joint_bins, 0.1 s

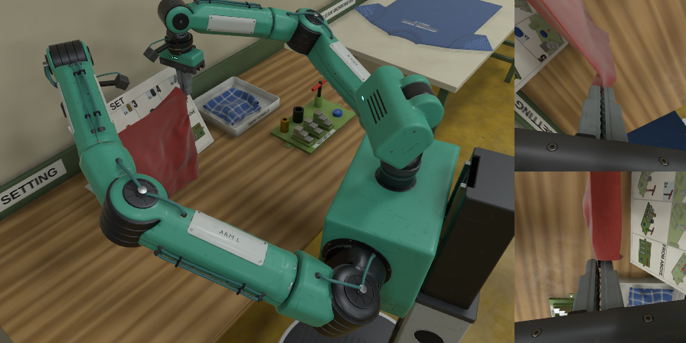R joints 115 25 -90 74 109 -106 -35, 647 -142 357, 0 0 -100, 100 -8 0, 3. L joints 116 16 -97 53 109 -105 -111, 721 134 361, 1 0 -100, -51 86 0, 2. Torso joints 559. Base. Camera 27 687 1023, 32 -65 -69, -90 -44 -1

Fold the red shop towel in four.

128 128 128 128 128 128 128 13 128 128 128 128 128 128 128 13 128 128 128 128
